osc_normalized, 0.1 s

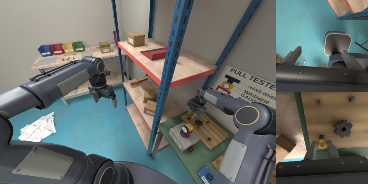R 588 -216 58, 0 0 -100, -71 -70 0, 29. L 331 315 267, 0 0 -100, 0 -100 0, 110. Base. Camera 52 28 667, 71 24 -66, 33 -95 0

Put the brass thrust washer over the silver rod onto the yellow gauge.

[-0.032, 0.010, 0.134, 0.000, 0.000, 0.000, 0.65, 0.000, 0.000, 0.000, 0.000, 0.000, 0.000, -1.00, 0.000, 0.000, 0.000]
